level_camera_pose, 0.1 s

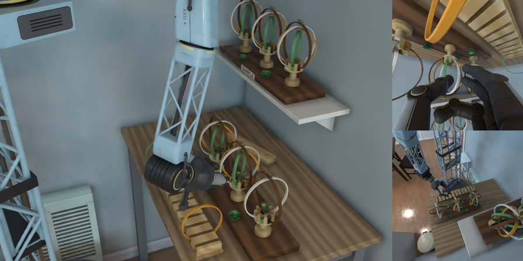R 43 761 1017, 42 56 72, -86 -1 51, 16, tips 0 -21 176, 30 18 178, 0 19 178, -30 -25 119. Base. Camera 949, 0 51 86, 100 0 0
R511690504542556572414499551016t500500500i500500500m500500500r500500500 B500500500

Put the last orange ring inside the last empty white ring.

R505689501544566561420499560016t500499500
